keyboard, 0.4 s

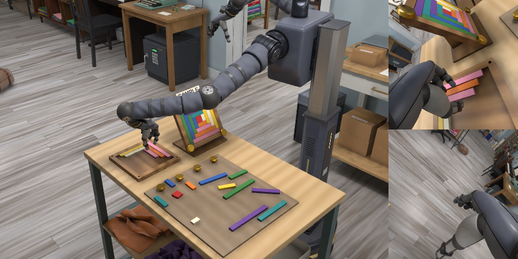R 107 651 1993, 0 100 0, -76 0 65, 96, tips 15 -12 123, 21 106 124, 4 106 125, -13 107 122, -28 104 102. L -196 924 1460, -1 100 1, -59 0 -81, 19, tips 15 -23 124, 15 -70 125, 7 -44 71, -10 -41 64, -22 -41 57. Base. Camera 992, -1 51 86, 100 2 0

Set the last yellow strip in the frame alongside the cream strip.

L> d13 r7 s35 q22 middle 0 0 1 ring 0 1 1 little 0 1 1
